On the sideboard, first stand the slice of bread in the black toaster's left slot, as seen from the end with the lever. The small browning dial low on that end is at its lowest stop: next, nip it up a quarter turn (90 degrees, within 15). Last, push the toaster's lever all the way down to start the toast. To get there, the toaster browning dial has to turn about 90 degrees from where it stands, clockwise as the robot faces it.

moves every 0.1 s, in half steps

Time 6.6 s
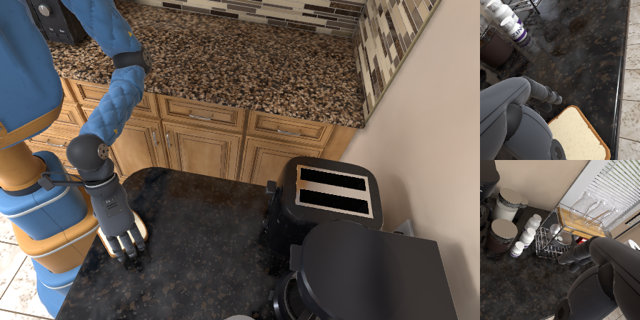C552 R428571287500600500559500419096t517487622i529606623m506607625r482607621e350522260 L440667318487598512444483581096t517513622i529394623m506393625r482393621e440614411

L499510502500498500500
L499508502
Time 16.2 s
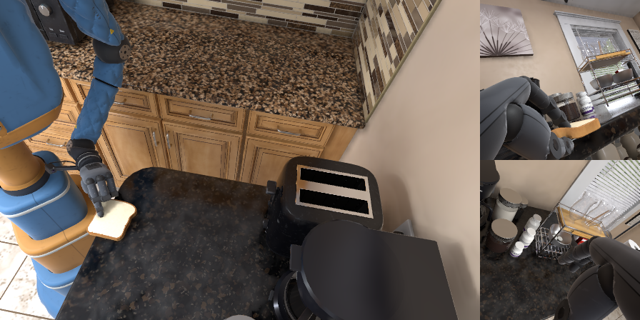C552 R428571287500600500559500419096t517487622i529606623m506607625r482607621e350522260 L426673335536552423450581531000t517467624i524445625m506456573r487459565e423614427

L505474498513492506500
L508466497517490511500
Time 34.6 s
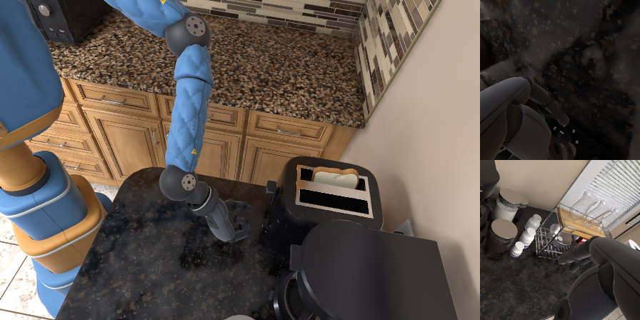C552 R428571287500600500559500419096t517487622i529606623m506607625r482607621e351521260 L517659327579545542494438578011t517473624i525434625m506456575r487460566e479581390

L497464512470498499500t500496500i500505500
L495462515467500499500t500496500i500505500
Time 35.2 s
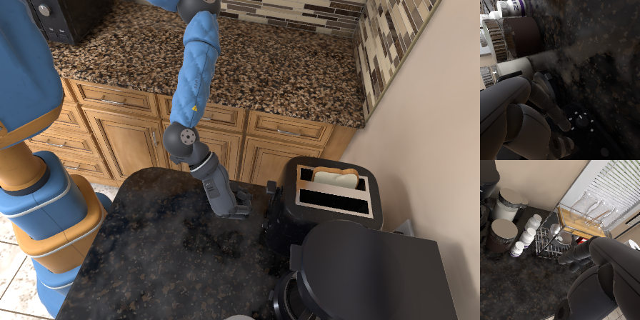C552 R428571287500600500559500419096t517487622i529606623m506607625r482607621e350521260 L516648331578558522493473596000t517466624i524443625m506456575r487460566e483575410

L495462515465498499500t500495500i500506500
L495462515465500499500t500495500i500506500
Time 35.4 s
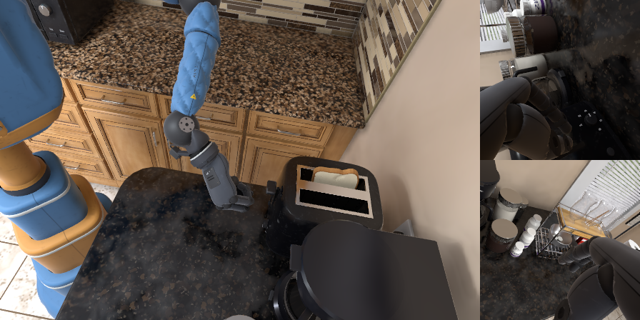C552 R428571287500600500559500419096t517487622i529606623m506607625r482607621e350521260 L516644333578561515492486599000t517463624i524447625m506456575r487460566e483573416

L495462515465500499500t500495500
L495464515465500499500
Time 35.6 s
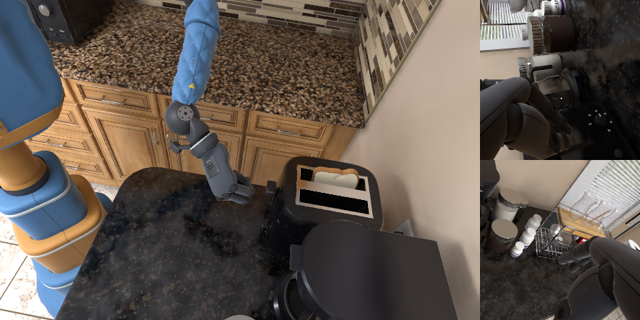C552 R428571287500600500559500419096t517487622i529606623m506607625r482607621e350521260 L516641334578562506492499600000t517461624i524449625m506456575r487460566e482571421

L497462514465500499500t500496499i499504499m500500499r500500499
L503454512467500499500i500503499m500500498
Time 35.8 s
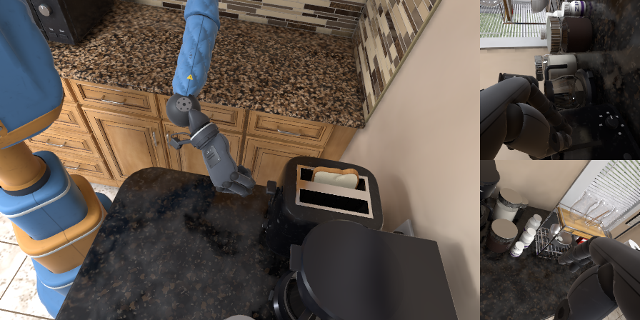C552 R428571287500600500559500419096t517487622i529606623m506607625r482607621e350521260 L516637335578562498492512599000t516461624i524449625m506456574r487460566e482568426

L513448511471498499500i500502499
L530448503482498500500t501496499i500504499r500500499
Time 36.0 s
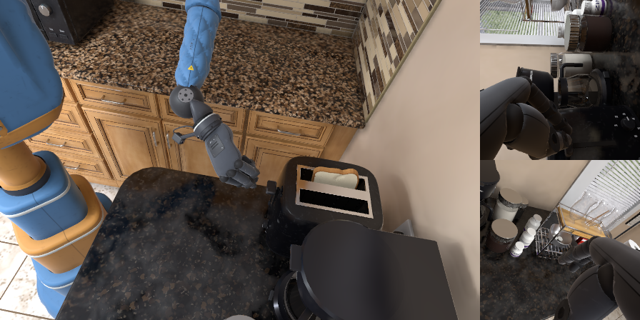C552 R428571287500600500559500419096t517487622i529606623m506607625r482607621e350521260 L518631336578562493492522597000t516460624i524449625m506456573r487460565e481565430

L542456496491500500500t501495498i500505498m500500498r500499498
L540486495m500500497r500500497
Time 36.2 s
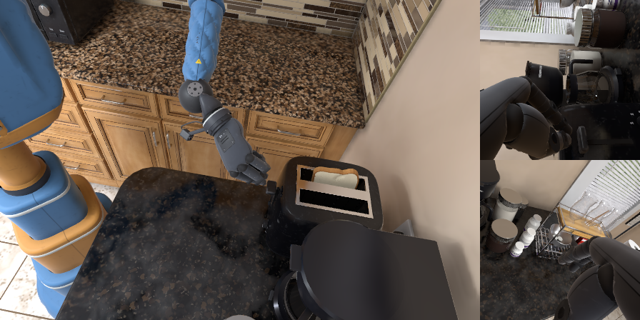C552 R428571287500600500559500419096t517487622i529606623m506607625r482607621e350521260 L524627335578562491492524597000t516460623i524449625m506456572r487459564e482563431

L529522496t501496499r500500497
L512546497m500500498r500500498e500526478
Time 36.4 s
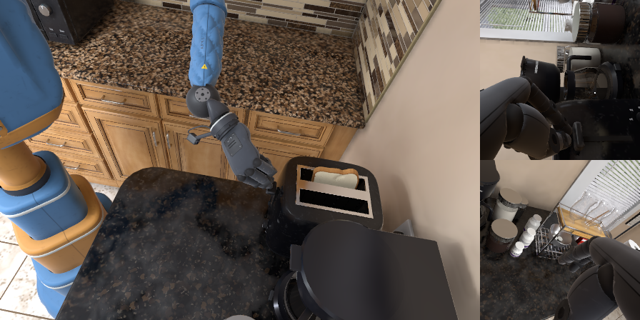C552 R429571287500600500559500419096t517487622i529606623m506607625r482607621e350521260 L526631334578562491492524597000t516460623i524449625m506456570r487460562e482564429

L500554500
L497556501501500498500
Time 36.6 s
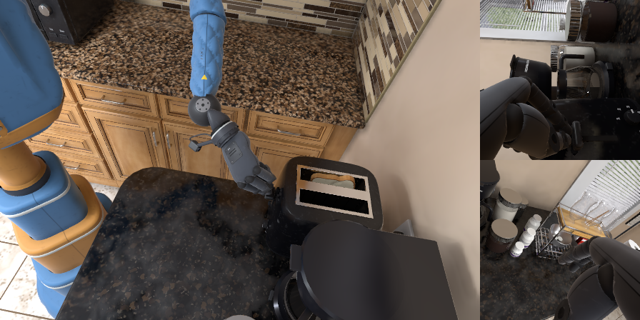C552 R428571287500600500559500419096t517487622i529606623m506607625r482607621e350521260 L527638334578562491492524597000t516460624i524449625m506456569r487459562e482567427

L495556502i500504499
L495548502
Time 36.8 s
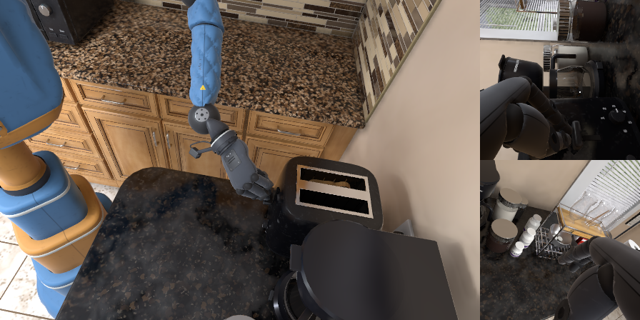C552 R428571287500600500559500419096t517487622i529606623m506607625r482607621e350521260 L527644335578562491492524597000t516460624i524449625m506456569r487459562e480572425

L496540500
L496530500t501498499i500503499
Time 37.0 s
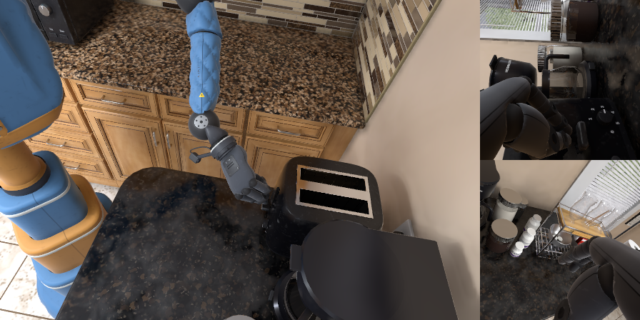C552 R428571287500600500559500419096t517487622i529606623m506607625r482607621e350521260 L526649335578562491492524597000t516460624i524449625m506456569r487459562e479575424

L497518501t500498499i500502499m500500501r500500501
L497506501m500500502r500500502
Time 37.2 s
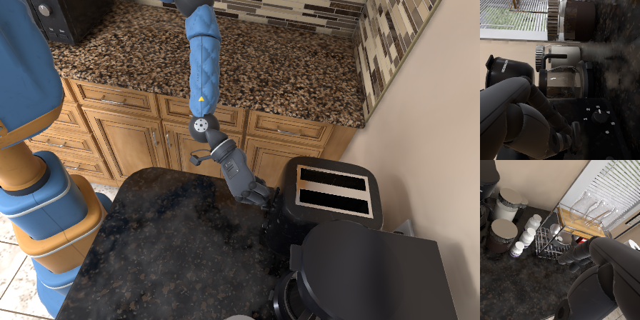C552 R428571287500600500559500419096t517487622i529606623m506607625r482607621e350521260 L526650334578561491492524597000t516461624i524451624m506456570r487459562e479576423

L496502503
hold
Lt501497499
Lm500500501
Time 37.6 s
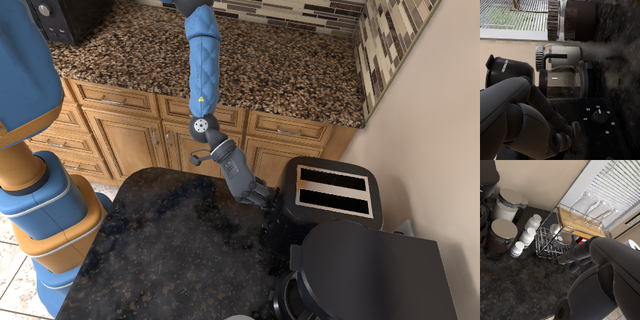C552 R428571287500600500559500419096t517487622i529606623m506607625r482607621e350521260 L526650334578561491492524597000t516462624i524451624m506456572r487459564e479577423

Lr500500501
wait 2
L487482505t500499499i500498500
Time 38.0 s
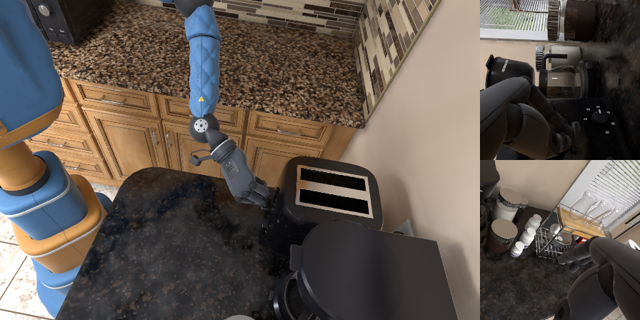C552 R428571287500600500559500419096t517487622i529606623m506607625r482607621e350521260 L526650334578561491492524597000t516462624i524451624m506456572r487459564e479577423

L475462506t500509501i501486503m500500501r500500501
L454446507t500521500i502474502m500500502r500500502
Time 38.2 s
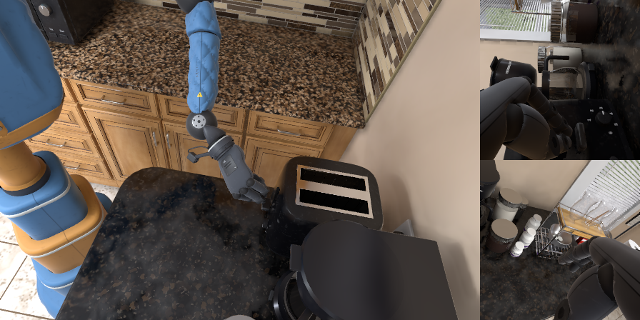C552 R429572287500600500559500419096t517487622i529606623m506607625r482607621e350521260 L524646335578562491492524597000t515464624i524450625m506456572r487459565e479574425

L432442512t501524500i503471502m500500503
L418442513i502477499m500500502
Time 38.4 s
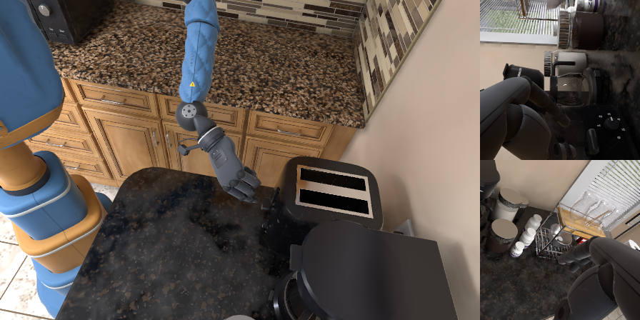C552 R429571287500600500559500419096t517487622i529606623m506607625r482607621e350521260 L517640336578562491492524597020t516480624i526430627m506456574r487459566e480570428

L416444513t501508499i501491498
L421448511
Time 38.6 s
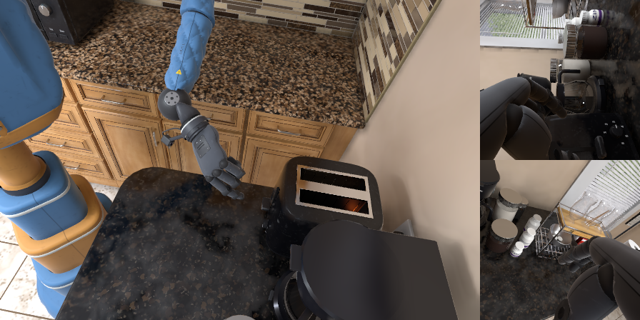C552 R428571287500600500559500419096t517487622i529606623m506607625r482607621e350521260 L508634338578562491492524597032t516487624i527420626m506456575r487459566e480568431

L429452510
L445462509t500499500
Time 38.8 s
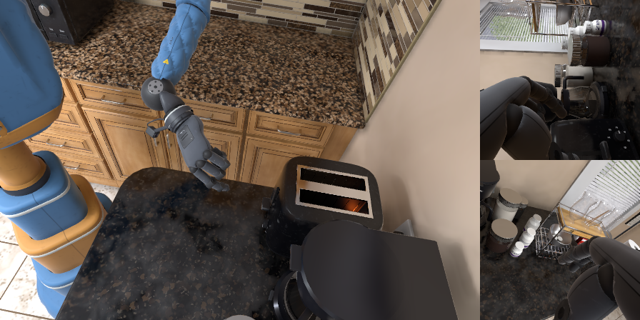C552 R428571287500600500559500419096t517487622i529606623m506607625r482607621e350521260 L500629339578562491492524597032t517487623i526421625m506456575r487459566e480566433

L462474506
L480486504
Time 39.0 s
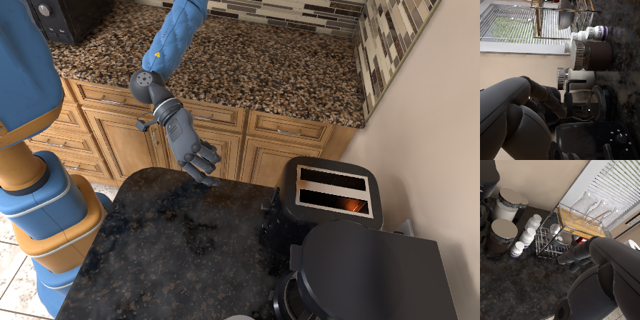C552 R428571287500600500559500419096t517487622i529606623m506607625r482607621e350521260 L496627340578562491492524597032t517487623i526421625m506456575r487459566e480565433

hold
hold
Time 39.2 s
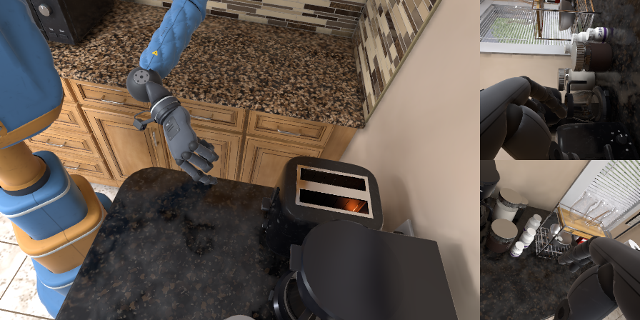C552 R428571287500600500559500419096t517487622i529606623m506607625r482607621e350521260 L496626340578562491492524597031t517486623i526421625m506456575r487459566e480565434

hold
hold
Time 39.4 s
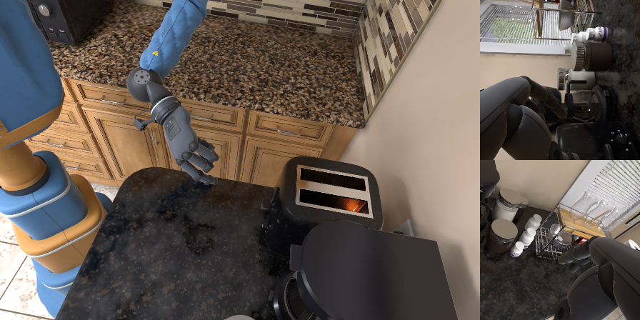C552 R429571287500600500559500419096t517487622i529606623m506607625r482607621e350521260 L496626340578562491492524597031t517486623i526421625m506456575r487459566e480565434

L496496500
hold
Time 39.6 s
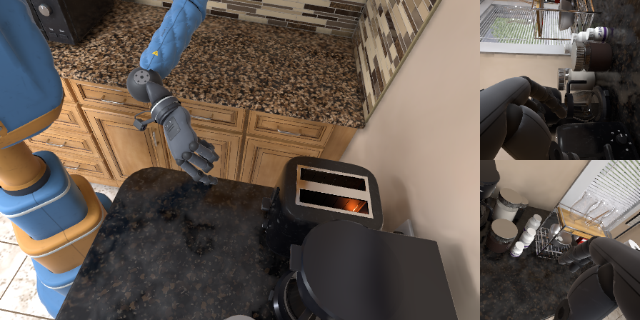C552 R428571287500600500559500419096t517487622i529606623m506607625r482607621e350521260 L496626340578562491492524597031t517486623i526421625m506456575r487459566e480565434

hold
hold
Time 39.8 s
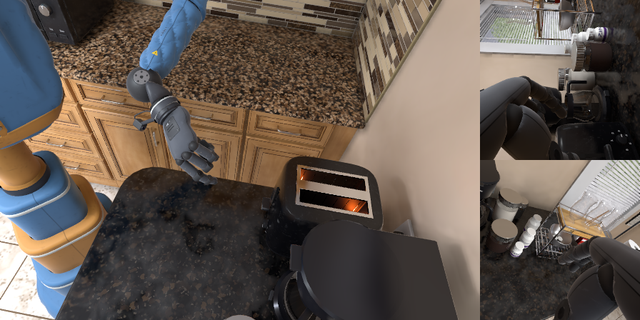C552 R428571287500600500559500419096t517487622i529606623m506607625r482607621e350521260 L496626340578562491492524597031t517486623i526421625m506456575r487459566e480565434

done
